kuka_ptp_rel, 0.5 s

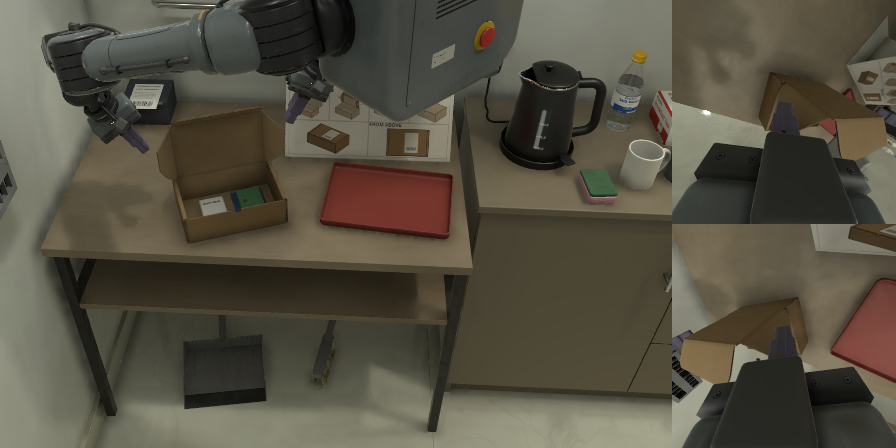R joints 12 25 -30 105 -69 -49 139, 410 -67 191, 23 41 -88, -44 -76 -47, 0. L joints 70 36 -96 57 -62 24 97, 540 248 189, -12 -45 -88, -22 -86 47, 0. Torso joints 562. Base. Camera -717 839 1202, 53 -50 -68, -67 -74 2

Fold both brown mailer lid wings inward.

R: PTP_REL {A1 2.71, A2 -4.53, A3 -2.45, A4 -4.11, A5 2.13, A6 -3.16, A7 -0.15}
L: PTP_REL {A1 -0.79, A2 -1.45, A3 1.62, A4 2.95, A5 -0.14, A6 -2.57, A7 2.79}
L: GRIP(0.2)
